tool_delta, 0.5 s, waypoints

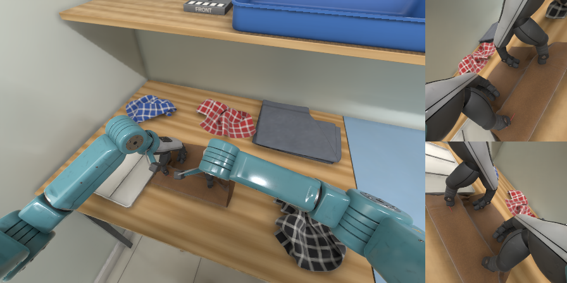R -8 513 308, -3 99 -10, -1 10 100, 47, tips 16 16 124, 21 78 125, 4 78 125. L -125 514 348, -4 99 -10, -59 -10 -80, 48, tips 15 -15 125, 21 -78 125, 4 -78 125. Base. Head 9 49. Camera 1323, 0 75 66, 100 0 0

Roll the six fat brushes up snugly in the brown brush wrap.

R497508501500500500501t499500500i500500500m500500500 L497492502500500500499t500500500i500500500m500500500 B500500500
